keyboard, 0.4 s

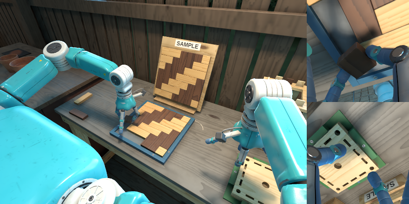R 235 438 310, 0 100 0, 48 0 87, 43, tips 0 -28 123, 93 0 112, 0 28 123, -94 0 110. L -132 527 577, -1 100 0, 97 1 -23, 31, tips 0 22 123, 85 0 117, 0 -23 123, -86 0 117. Base. Camera 588, -2 60 80, 100 4 0

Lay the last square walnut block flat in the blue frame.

R> x1 L> d29 f6 s66 e16 x15
